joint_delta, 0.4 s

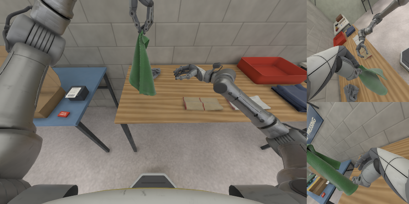R joints 29 52 -23 121 71 -37 72, 637 -136 282, -3 94 -34, 100 4 3, 30, tips 15 28 134, 25 74 135, 7 74 135, -11 74 131. L joints 93 38 -35 82 103 -101 -19, 645 52 500, 4 13 -99, -3 99 12, 0, tips 18 -47 132, 19 -64 136, 6 -60 135, -11 -55 131. Torso joints 726. Base. Head 0 49. Camera 135 -1 622, 66 0 -75, 0 -100 0

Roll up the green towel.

R501502500495507502493501t500500499i500500500m500499500r500500500 L517500465517495490375500t503473486i502523490m500510495r500499500 B500500500
